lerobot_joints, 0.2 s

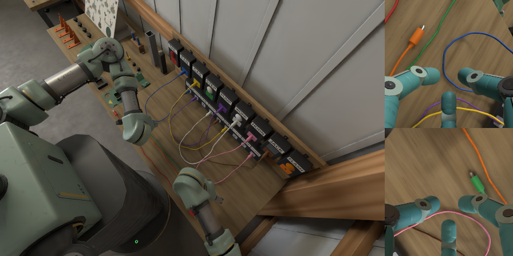R joints 65 54 -79 134 107 -137 14, 403 -300 111, 24 -30 -92, -34 87 -37, 25, tips 0 -20 146, 18 10 147, -18 10 147. L joints 90 12 -114 124 122 -134 56, 395 134 112, 30 50 -81, 23 79 57, 24, tips 0 20 147, 17 -10 147, -17 -10 147. Torso joints 416. Base. Camera 298 -285 894, 28 30 -91, 76 -65 2
{"right_j1.pos": 64.8, "right_j2.pos": 53.9, "right_j3.pos": -78.9, "right_j4.pos": 134.4, "right_j5.pos": 106.6, "right_j6.pos": -137.0, "right_j7.pos": 14.4, "right_grip.pos": 17, "right_thumb_x.pos": 0.0, "right_thumb_y.pos": -19.9, "right_thumb_z.pos": 146.4, "right_index_x.pos": 17.7, "right_index_y.pos": 10.3, "right_index_z.pos": 147.0, "right_middle_x.pos": -17.7, "right_middle_y.pos": 10.1, "right_middle_z.pos": 146.8, "left_j1.pos": 89.7, "left_j2.pos": 11.9, "left_j3.pos": -114.0, "left_j4.pos": 124.3, "left_j5.pos": 121.7, "left_j6.pos": -134.4, "left_j7.pos": 56.1, "left_grip.pos": 17, "left_thumb_x.pos": 0.0, "left_thumb_y.pos": 20.1, "left_thumb_z.pos": 146.8, "left_index_x.pos": 17.2, "left_index_y.pos": -10.0, "left_index_z.pos": 146.7, "left_middle_x.pos": -17.2, "left_middle_y.pos": -10.0, "left_middle_z.pos": 146.5, "t1.pos": 415.5, "forward.pos": 0.0, "left.pos": 0.0, "turn_left.pos": 0.0}

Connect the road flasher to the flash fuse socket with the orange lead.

{"right_j1.pos": 67.5, "right_j2.pos": 57.4, "right_j3.pos": -86.2, "right_j4.pos": 132.9, "right_j5.pos": 110.1, "right_j6.pos": -141.3, "right_j7.pos": 25.7, "right_grip.pos": 17, "right_thumb_x.pos": 0.0, "right_thumb_y.pos": -19.8, "right_thumb_z.pos": 146.4, "right_index_x.pos": 17.6, "right_index_y.pos": 10.3, "right_index_z.pos": 147.0, "right_middle_x.pos": -17.6, "right_middle_y.pos": 9.9, "right_middle_z.pos": 146.9, "left_j1.pos": 88.6, "left_j2.pos": 7.4, "left_j3.pos": -116.0, "left_j4.pos": 118.5, "left_j5.pos": 127.5, "left_j6.pos": -132.1, "left_j7.pos": 60.9, "left_grip.pos": 17, "left_thumb_x.pos": 0.0, "left_thumb_y.pos": 19.7, "left_thumb_z.pos": 146.5, "left_index_x.pos": 17.6, "left_index_y.pos": -9.5, "left_index_z.pos": 146.9, "left_middle_x.pos": -17.6, "left_middle_y.pos": -10.4, "left_middle_z.pos": 146.8, "t1.pos": 414.9, "forward.pos": 0.2, "left.pos": -0.1, "turn_left.pos": 0.0}
